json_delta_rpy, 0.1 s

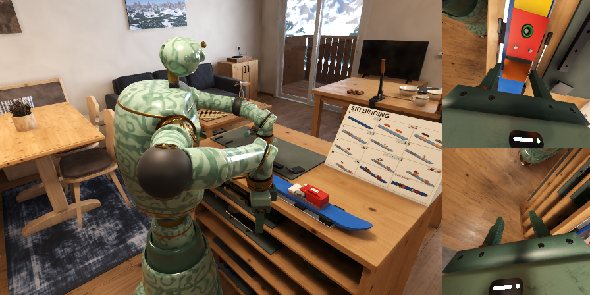R 282 -372 129, 0 0 -100, 17 98 0, 54. L 412 10 70, -1 1 -100, 87 50 0, 60. Base. Camera 112 -943 653, 12 89 -44, 99 -15 -4

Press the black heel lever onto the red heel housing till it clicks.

{"left": {"position": {"x": 0.4, "y": 1.2, "z": 4.0}, "rotation": {"roll": -0.5, "pitch": -0.1, "yaw": 0.0}}}
